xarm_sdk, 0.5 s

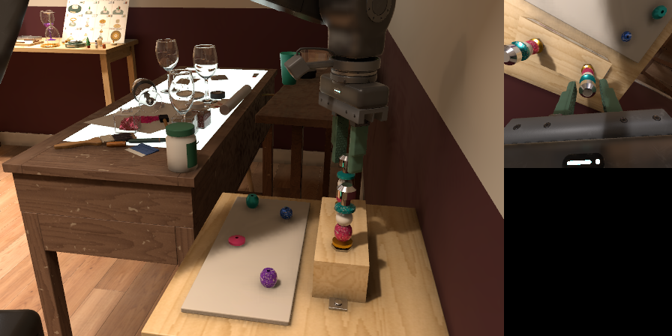R 599 264 943, 0 0 -100, -32 95 0, 35. Camera 434 -389 1204, 3 92 -38, 100 -3 0
arm.set_servo_cartesian([598.5, 264.3, 942.9, -179.9, 0.0, -161.2])
arm.set_gripper_position(269)

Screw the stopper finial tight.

arm.set_servo_cartesian([598.7, 264.1, 942.7, -179.9, 0.0, -161.2])
arm.set_gripper_position(76)
